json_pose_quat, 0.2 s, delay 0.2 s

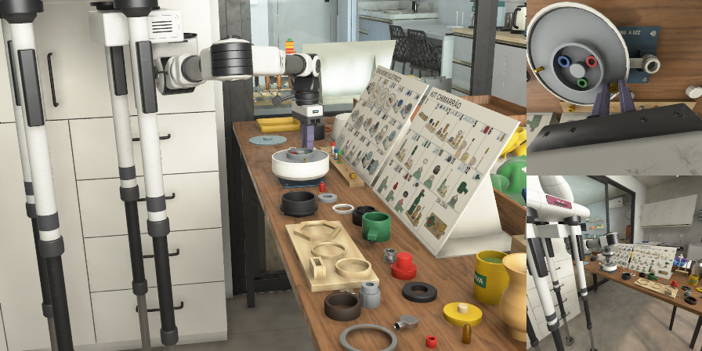R 562 -159 83, 0 0 -100, 9 100 0, 17. Base. Camera -273 -1662 527, 40 87 -29, 90 -43 -3
{"arm": {"position": [0.562, -0.159, 0.083], "rotation": [0.001, 0.045, 0.999, -0.002], "gripper": 0.017}, "base": [0.000, 0.000, 0.000]}

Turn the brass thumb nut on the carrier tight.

{"arm": {"rotation": [0.002, 0.467, 0.884, -0.003], "gripper": 0.008}}
